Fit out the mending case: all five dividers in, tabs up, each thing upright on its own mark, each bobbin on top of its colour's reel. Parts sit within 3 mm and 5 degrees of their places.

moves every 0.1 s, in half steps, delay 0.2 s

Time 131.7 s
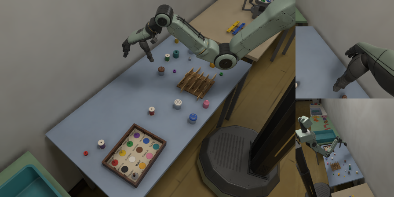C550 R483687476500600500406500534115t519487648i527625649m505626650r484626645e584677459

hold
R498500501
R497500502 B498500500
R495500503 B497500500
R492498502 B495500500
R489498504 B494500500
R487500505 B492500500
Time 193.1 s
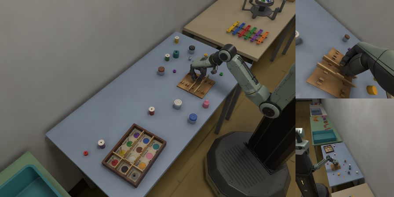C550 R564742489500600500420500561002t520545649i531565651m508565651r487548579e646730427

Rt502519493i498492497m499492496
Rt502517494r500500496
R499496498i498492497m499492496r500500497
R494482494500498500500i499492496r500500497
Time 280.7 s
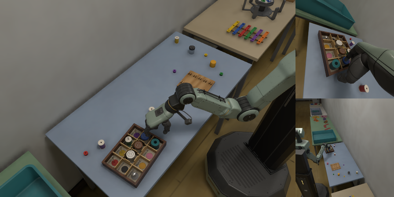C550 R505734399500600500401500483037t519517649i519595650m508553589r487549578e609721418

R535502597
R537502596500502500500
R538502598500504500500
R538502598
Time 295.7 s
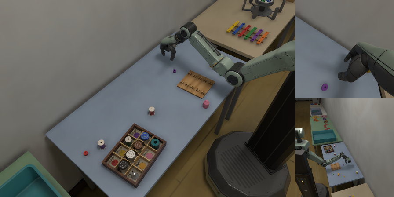C550 R526737539501600499433501574030t519522649i519590650m508553590r487548580e607709465

R534502598502514499500
R535502597502514499500
R535502597501514502500
R534502598501514502500
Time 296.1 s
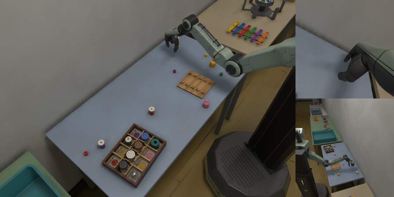C550 R533738561501600499441501581030t519522649i519590650m508553590r487549580e607702476

R533502596503512501500
R531502588503512501500
R526502577503512501500
R520500560503508501500
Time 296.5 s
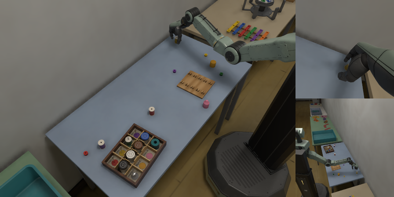C550 R542739585500600499451501587030t519522649i519590650m508553590r487549580e608691488

R515500544503506501500
R507500521
R501498506
hold
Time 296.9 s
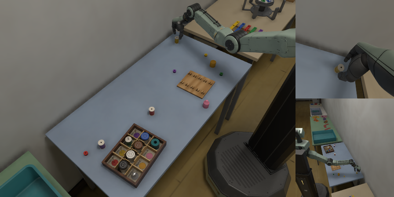C550 R544739593500600500454500589030t519522649i519590650m508553590r487549580e608683495

R499500498
hold
hold
R499510498t500503500i500496500
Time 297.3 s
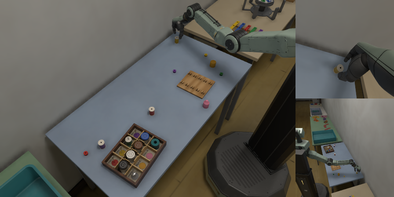C550 R544739593500600500454500589030t519522649i519590650m508553590r487549580e608684495

R499522498t500506500i501493500
R499524498i501493500
R498520501t500506500i501493500
R500516500t500505500i501493500
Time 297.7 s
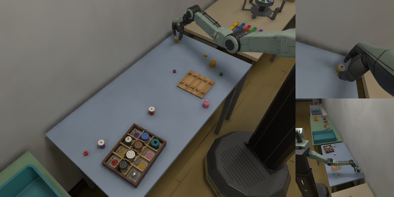C550 R544742592500600500454500589022t519527649i520584650m508553590r487549580e607684494

R500510500t500505500i501493500
Rt500505500i501493500
R500502500t500506500i500493500
Rt500504499i500496499m500500499
